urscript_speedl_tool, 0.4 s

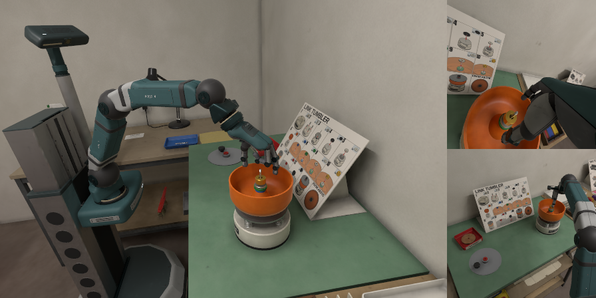R 73 346 580, 7 99 10, 83 0 -56, 52, tips 15 1 125, 15 92 125, 6 43 74. Camera 575, -4 44 90, 100 8 0

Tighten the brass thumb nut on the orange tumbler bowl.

speedl(in_tool([-0.011, 0.002, 0.076, 0.00, 0.00, 0.00]), a=5)
rq_move(171)
set_thumb([0.000, 0.022, 0.000])
set_index([0.000, -0.022, -0.001])
set_middle([0.000, 0.000, 0.000])
